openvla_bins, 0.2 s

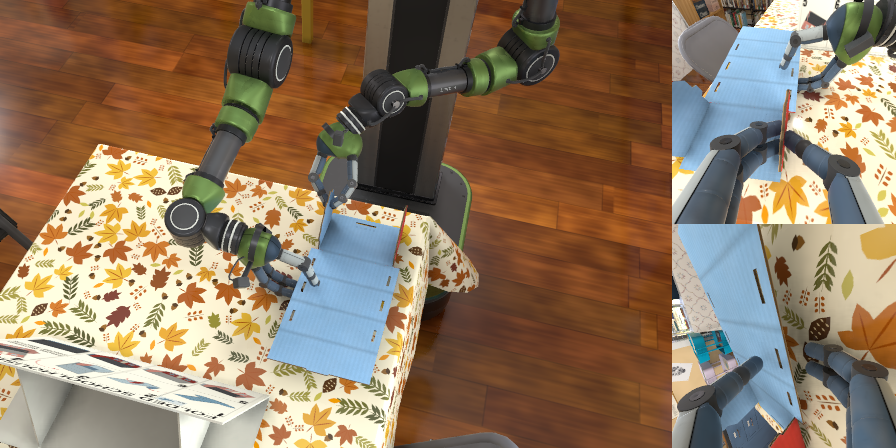R -66 111 1257, 66 59 47, -71 26 66, 45, tips 0 -32 145, 12 31 146, -12 31 147. L -11 -47 1325, -16 99 -1, -98 -16 13, 0, tips 0 6 145, 12 -7 146, -12 -7 147. Base. Camera 1113, 3 -60 -80

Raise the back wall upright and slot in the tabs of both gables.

136 130 127 128 128 128 92 128 128 128 128 128 128 128 128 128 128 128 128 128 128 128 0 128 128 128 128 128 128 128 128 128 128 128 128
